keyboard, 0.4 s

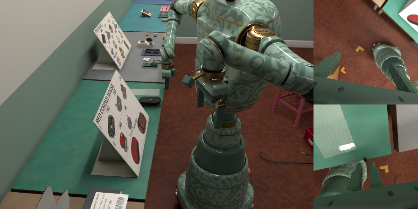R 53 887 1604, 0 100 0, 11 0 99, 16. L 152 526 781, 0 100 0, -31 0 95, 110. Base. Camera 903, 0 53 85, 100 1 0

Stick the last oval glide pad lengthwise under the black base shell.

R> f4
